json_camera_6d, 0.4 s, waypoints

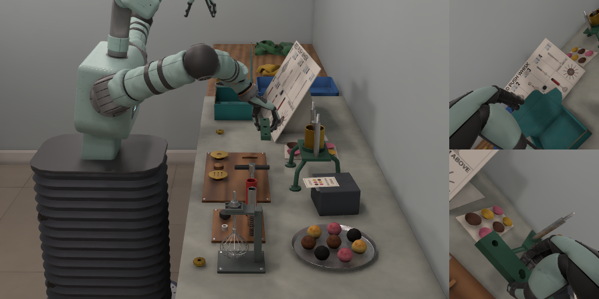R 125 -68 1966, 1 92 38, 100 0 -2, 25, tips 13 22 104, 18 59 105, 3 60 105. L -91 -494 2310, 0 92 39, -100 0 1, 81, tips 13 10 103, 18 -89 104, 3 -90 105. Base. Camera 827, -1 -92 -39
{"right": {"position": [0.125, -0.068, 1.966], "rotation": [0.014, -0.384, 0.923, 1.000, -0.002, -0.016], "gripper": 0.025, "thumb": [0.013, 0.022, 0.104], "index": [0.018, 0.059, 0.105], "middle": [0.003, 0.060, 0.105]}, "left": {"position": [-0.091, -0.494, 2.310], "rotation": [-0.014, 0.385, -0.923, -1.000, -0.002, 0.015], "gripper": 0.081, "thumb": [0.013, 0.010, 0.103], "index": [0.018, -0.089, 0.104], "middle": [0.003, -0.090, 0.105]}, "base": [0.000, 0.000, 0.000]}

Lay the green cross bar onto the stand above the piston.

{"right": {"position": [0.234, -0.151, 1.873], "rotation": [0.014, -0.382, 0.924, 1.000, -0.004, -0.017], "gripper": 0.010, "thumb": [0.015, 0.039, 0.098], "index": [0.018, 0.048, 0.102], "middle": [0.003, 0.055, 0.103]}, "left": {"position": [-0.091, -0.494, 2.310], "rotation": [-0.014, 0.386, -0.923, -1.000, -0.002, 0.015], "gripper": 0.081, "thumb": [0.013, 0.010, 0.103], "index": [0.018, -0.089, 0.104], "middle": [0.003, -0.090, 0.105]}, "base": [0.000, 0.000, 0.000]}
